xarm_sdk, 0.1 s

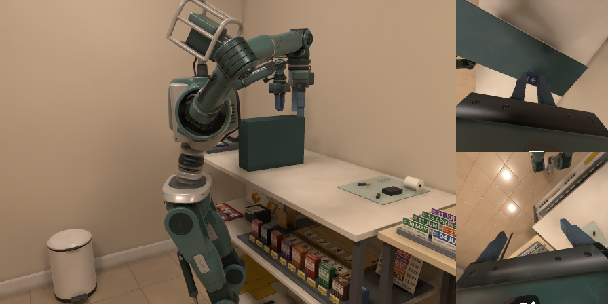R 343 -236 397, 0 0 -100, 0 100 0, 110. L 362 537 305, 1 0 -100, 78 63 1, 22. Base. Camera 177 -1408 562, -4 97 -24, 100 4 -2
right.set_servo_cartesian([342.5, -236.2, 396.8, -179.9, -0.1, -180.0])
right.set_gripper_position(850)
left.set_servo_cartesian([361.6, 537.1, 305.2, 179.5, 0.4, 128.8])
left.set_gripper_position(166)
base.move(0.0, 0.0, 0.0)

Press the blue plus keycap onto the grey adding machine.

right.set_servo_cartesian([342.5, -236.8, 396.7, -180.0, 0.0, -180.0])
left.set_servo_cartesian([362.0, 536.3, 305.7, 179.6, 0.1, 128.8])
left.set_gripper_position(92)
base.move(-22.9, 11.1, 5.8)
